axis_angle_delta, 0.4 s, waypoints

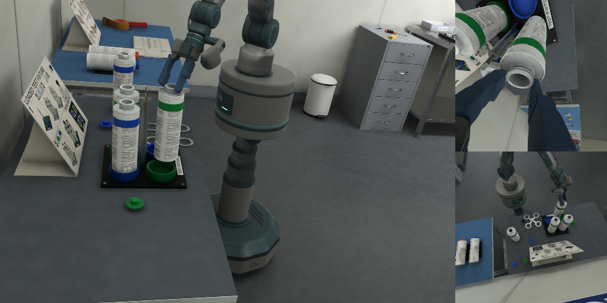R 545 342 1087, 43 28 -86, -55 84 0, 45. Base. Camera 1080 1515 1584, -48 -74 -48, -87 47 15

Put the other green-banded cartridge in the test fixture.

position: 2.4 2.5 -0.7; rotation: 0.55 -0.59 0.59 0.5; gripper: 3.6
base: 0.0 -0.1 0.0
